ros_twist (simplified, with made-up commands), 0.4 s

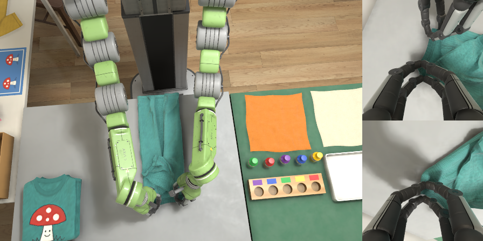R 669 -81 23, 12 19 -97, -83 56 1, 0, tips 18 2 144, 18 11 144, -18 4 148, -18 -5 148. L 652 31 49, 24 -31 -92, -92 -39 -11, 0, tips 19 2 146, 18 -7 148, -18 -4 147, -18 9 145. Base. Camera 725 21 1179, -32 3 -95, 10 99 0

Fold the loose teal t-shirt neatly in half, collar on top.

right_twist: {linear: {x: -0.015, y: 0.000, z: 0.056}, angular: {x: -0.01, y: -0.15, z: 0.05}}
right_gripper: {position: 0.000}
right_thumb: {thumb_x: 0.000, thumb_y: 0.000, thumb_z: 0.000}
right_index: {index_x: 0.000, index_y: 0.000, index_z: 0.000}
right_middle: {middle_x: 0.000, middle_y: 0.000, middle_z: 0.000}
right_ring: {ring_x: 0.000, ring_y: 0.000, ring_z: 0.000}
left_twist: {linear: {x: 0.000, y: 0.000, z: 0.000}, angular: {x: 0.00, y: 0.00, z: 0.00}}
left_gripper: {position: 0.000}
left_thumb: {thumb_x: 0.000, thumb_y: 0.000, thumb_z: 0.000}
left_index: {index_x: 0.000, index_y: 0.000, index_z: 0.000}
left_middle: {middle_x: 0.000, middle_y: 0.000, middle_z: 0.000}
left_ring: {ring_x: 0.000, ring_y: 0.000, ring_z: 0.000}
cmd_vel: {linear: {x: 0.000, y: 0.000}, angular: {z: 0.000}}
